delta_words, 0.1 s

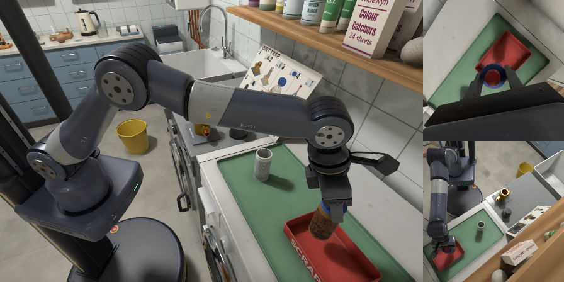R 253 424 279, 33 94 -8, -22 0 -98, 50. Base. Camera 1448, -2 64 77, 100 4 0

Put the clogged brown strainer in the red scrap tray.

R down 3 away 1 tipaway 0 close 10 B500500500
